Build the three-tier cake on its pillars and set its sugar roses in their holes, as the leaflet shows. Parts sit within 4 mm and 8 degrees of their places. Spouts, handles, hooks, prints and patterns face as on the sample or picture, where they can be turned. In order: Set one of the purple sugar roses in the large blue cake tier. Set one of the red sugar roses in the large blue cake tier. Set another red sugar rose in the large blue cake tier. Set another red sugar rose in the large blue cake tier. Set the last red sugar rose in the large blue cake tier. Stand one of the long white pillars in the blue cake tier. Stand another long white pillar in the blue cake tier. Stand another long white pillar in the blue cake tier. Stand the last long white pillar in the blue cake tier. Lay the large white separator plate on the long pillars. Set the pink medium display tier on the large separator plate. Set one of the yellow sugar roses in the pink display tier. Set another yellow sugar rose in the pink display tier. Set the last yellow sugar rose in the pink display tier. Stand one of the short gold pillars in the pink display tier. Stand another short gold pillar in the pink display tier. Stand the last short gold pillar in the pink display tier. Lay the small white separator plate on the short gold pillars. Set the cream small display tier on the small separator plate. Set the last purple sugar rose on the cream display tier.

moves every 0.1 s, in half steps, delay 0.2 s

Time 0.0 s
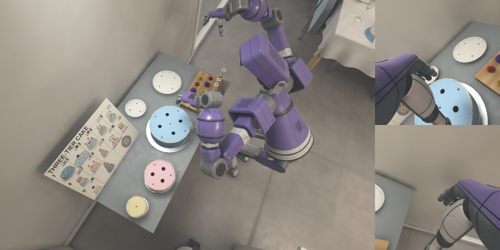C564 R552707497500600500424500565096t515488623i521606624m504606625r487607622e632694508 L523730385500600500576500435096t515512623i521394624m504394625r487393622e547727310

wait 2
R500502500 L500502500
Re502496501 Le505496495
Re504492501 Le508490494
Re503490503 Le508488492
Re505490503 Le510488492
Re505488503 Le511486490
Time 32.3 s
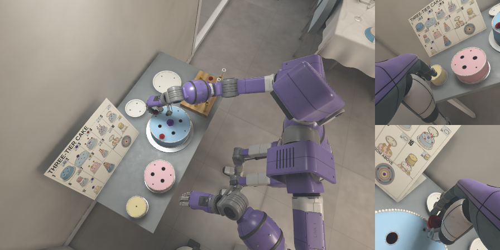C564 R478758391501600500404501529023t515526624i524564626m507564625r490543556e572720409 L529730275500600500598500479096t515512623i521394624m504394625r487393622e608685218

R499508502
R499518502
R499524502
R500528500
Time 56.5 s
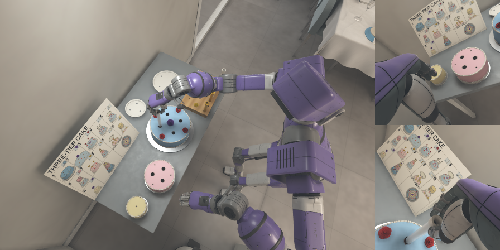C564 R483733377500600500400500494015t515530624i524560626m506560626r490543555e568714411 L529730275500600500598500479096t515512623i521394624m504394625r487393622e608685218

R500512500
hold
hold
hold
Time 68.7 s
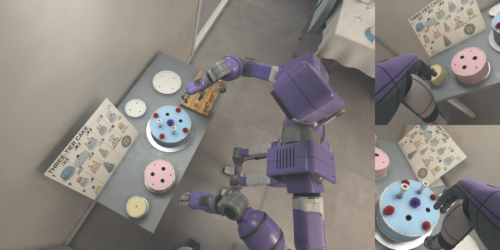C564 R530729401499600500401499484054t515512624i523581626m507581625r490540566e604718447 L529730275500600500598500479096t515512623i521394624m504394625r487393622e608685218

R566502586499506498500
R563508583501506498500
R562510579500506500500e619418544
R556512571500504500500e607436525
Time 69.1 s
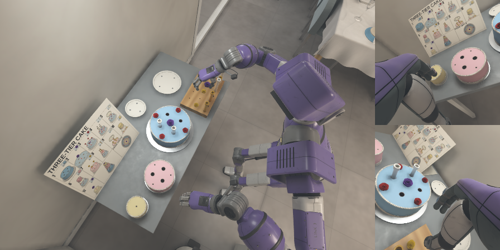C564 R544729419500600500401500488054t515512624i523581626m507581625r490540566e628709459 L529730275500600500598500479096t515512623i521394624m504394625r487393622e608685218

R548516560e581500493
R546522560501504498500e570544471
R554532570501506498500e575556458
R560542578501506498500
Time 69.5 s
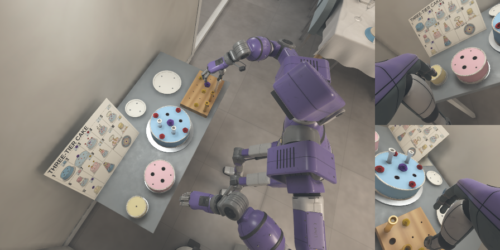C564 R554732432499600500401499490054t515512624i523581626m507581625r490540566e644702461 L529730275500600500598500479096t515512623i521394624m504394625r487393622e608685218

R559556574501506498500
R546562560
R529560537502502499500
R512546516
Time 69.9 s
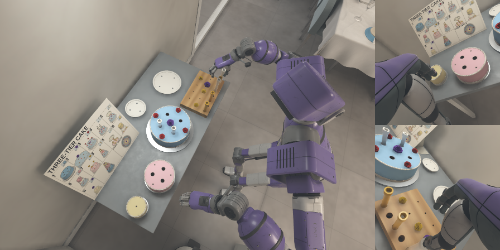C564 R567743448500600499400500494054t515512624i523581626m507581625r490540566e662715449 L529730275500600500598500479096t515512623i521394624m504394625r487393622e608685218

R503524503
R500510500
hold
hold
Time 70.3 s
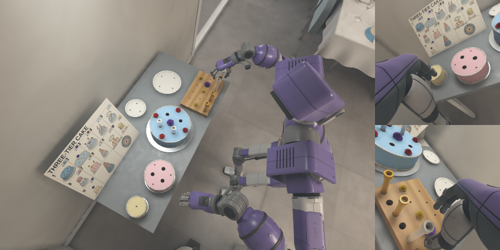C564 R569750450500600500400500494054t515512624i523581626m507581625r490540566e664717446 L529730275500600500598500479096t515512623i521394624m504394625r487393622e608685218

R498516499t500504500i500497500m500497500
R499532498t500509500i500491500m500491500
R501536498t500512500i500488500m500488500
R500528500t500511500i500487500m500488500
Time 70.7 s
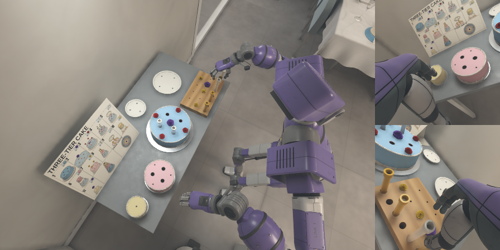C564 R568752450500600500400500494050t515514624i523579626m507580625r490540566e664717446 L529730275500600500598500479096t515512623i521394624m504394625r487393622e608685218

R500516500t500510500i500486500m500488500
Rt500509500m500488500
Rt500510500i500493499m500494500
R500496500t501500500i500497499m500499500
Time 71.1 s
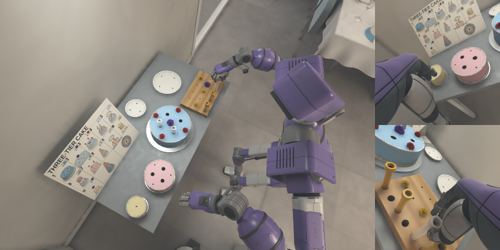C564 R568757450500600500400500494019t515528625i524562626m507562626r490540566e665719445 L529730275500600500598500479096t515512623i521394624m504394625r487393622e608685218

R500480500t501507498i499494498m499497498r500500499
R500460500t502515495i498491497m499493496r500500497
R497444497t502521493i498489496m499491495
R488436491t502519493r500500497
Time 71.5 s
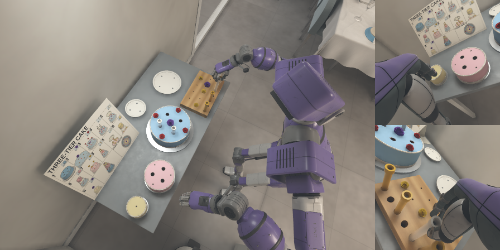C564 R568754450500600500400500494017t515528625i524560626m506561625r490540566e665719445 L529730275500600500598500479096t515512623i521394624m504394625r487393622e608685218

R462434473t501520493i498487496m500490496r500500497
R437438456m500491497r500500497
R424448444r500500497
R419454439e407440554
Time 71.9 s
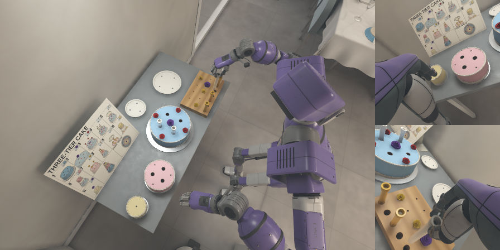C564 R563740446500600500400500494015t515530624i524560626m506560625r490540561e660714451 L530730275500600500598500480096t515512623i521394624m504394625r487393622e608685218

R426464445r500501497e410456536
R434472453e411500509
R434476453498500501500e401548482
R424476442r500501499e385556467
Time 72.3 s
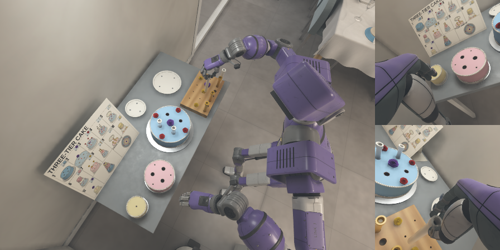C564 R545731433501600501400501494015t514530624i524559626m506560625r490541558e635704462 L529730275500600500598500480096t515512623i521394624m504394625r487393622e608685218

R416474436
R410472432
R410474432r499501499
R410478434
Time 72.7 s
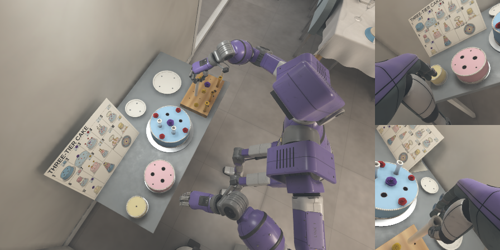C564 R528726420501600500400501494015t514530624i524559626m506560625r490542557e610713454 L529730275500600500598500479096t515512623i521394624m504394625r487393622e608685218

R413484437
R412488433
R414496435
R415508438
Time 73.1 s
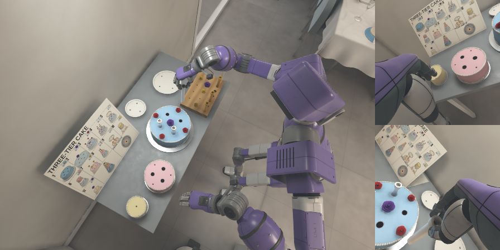C564 R509722406501600500400501494015t514530624i524559626m506560625r489543556e587712441 L529730275500600500598500479096t515512623i521394624m504394625r487393622e608685218

R432522451
R460534471
R484536490
R498522499
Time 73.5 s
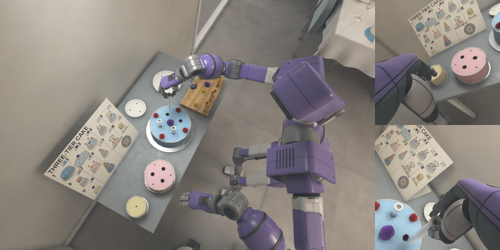C564 R494726395501600500400501494015t514530624i524559626m506560625r489543556e576711430 L529730275500600500598500479096t515512623i521394624m504394625r487393622e608685218

hold
R499500502
hold
R498504499
R496510499
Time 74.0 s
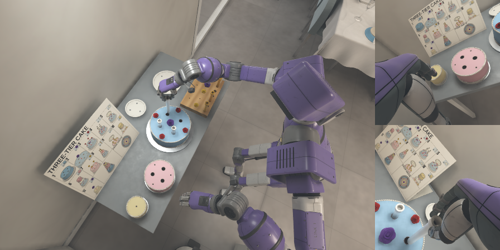C564 R494728395500600500400500494015t514530624i524559626m506560625r489543556e577712430 L529730275500600500598500479096t515512623i521394624m504394625r487393622e608685218

R495516497
R495520497
R495520497
R496518499
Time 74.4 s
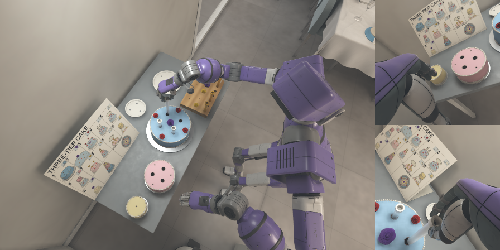C564 R493731395500600500400500494015t514530624i524559626m506560625r489543556e577714429 L529730275500600500598500479096t515512623i521394624m504394625r487393622e608685218

R500514500
R502514501
R500510500
hold
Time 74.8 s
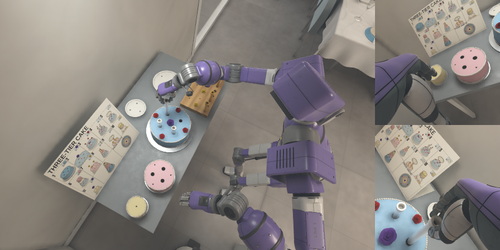C564 R492735395500600500400500494015t514530624i524559626m506560625r489543556e578715428 L529730275500600500598500479096t515512623i521394624m504394625r487393622e608685218

R500502500
hold
Rt503520494
R502506501t504526490i497484494m499487494
R507516504t505533486i496480492m499484492
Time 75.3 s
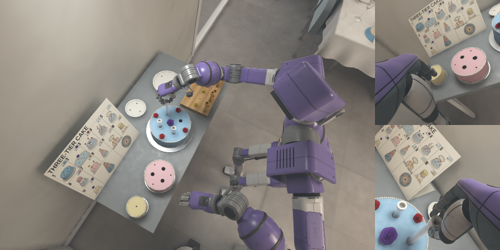C564 R492735395500600500400500494015t514530624i524559626m506560625r489543556e578715428 L529730275500600500598500479096t515512623i521394624m504394625r487393622e608685218

R509532505t505534485
R507550504m500484492
R504566501t504534485i497479491
R502574501
